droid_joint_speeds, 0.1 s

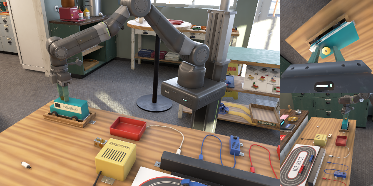R joints 12 62 47 0 71 167, 714 -205 106, 0 0 -100, -2 100 0, 44. Torso joints 487. Base. Camera 1031 675 547, -59 -68 -43, -76 65 2

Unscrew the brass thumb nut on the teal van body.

[0.00, 0.00, 0.00, 0.00, 0.00, 0.00, 0.91, 0.000, 0.000, 0.000, 0.00]
